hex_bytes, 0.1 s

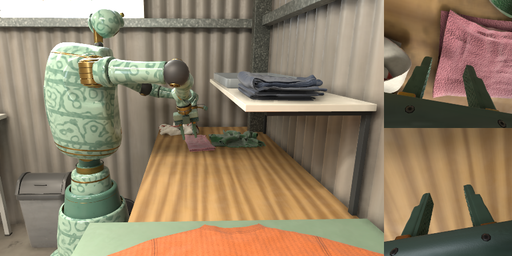R -11 350 1308, 17 97 15, 98 -17 3, 45. L 16 427 1706, 11 99 -11, 5 -11 -99, 45. Base. Camera 1229, 0 23 97, 100 0 0

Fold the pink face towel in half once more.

8008008008008008009797FE7FA831800800800962800800800
